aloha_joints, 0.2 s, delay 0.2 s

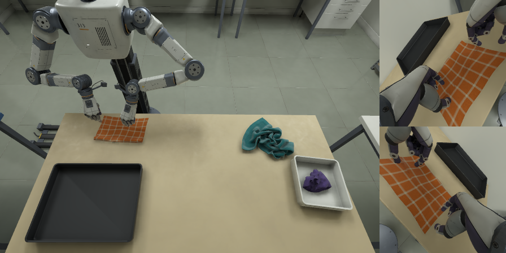R joints 16 36 -64 131 4 -85 56, 340 -70 55, -8 -2 -100, 96 26 -8, 23, tips 15 21 124, 15 74 125, 6 43 74, -10 41 66, -21 39 60. L joints 49 51 -92 130 19 -65 65, 373 116 65, -8 3 -100, -90 43 8, 23, tips 15 -21 124, 16 -73 126, 6 -44 74, -10 -41 66, -21 -39 60. Torso joints 778. Base. Camera 1000 444 992, -54 1 -84, 0 100 2
[0.862, 0.896, -1.604, 2.263, 0.339, -1.135, 1.135, 0.24, 0.015, -0.021, 0.124, 0.016, -0.073, 0.126, 0.006, -0.044, 0.074, -0.010, -0.041, 0.066, -0.021, -0.039, 0.060, 0.279, 0.620, -1.116, 2.280, 0.061, -1.476, 0.978, 0.24, 0.015, 0.021, 0.124, 0.015, 0.074, 0.125, 0.006, 0.043, 0.074, -0.010, 0.041, 0.066, -0.021, 0.039, 0.060, 0.778, 0.000, 0.000, 0.000]

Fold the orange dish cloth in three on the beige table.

[0.685, 1.016, -1.588, 2.389, 0.049, -1.277, 1.431, 0.24, 0.015, -0.020, 0.124, 0.015, -0.072, 0.126, 0.006, -0.044, 0.073, -0.010, -0.041, 0.066, -0.021, -0.040, 0.059, 0.174, 0.525, -1.166, 2.314, -0.231, -1.646, 1.178, 0.24, 0.015, 0.021, 0.124, 0.014, 0.073, 0.125, 0.006, 0.043, 0.074, -0.010, 0.041, 0.066, -0.021, 0.039, 0.059, 0.778, 0.000, 0.000, 0.000]
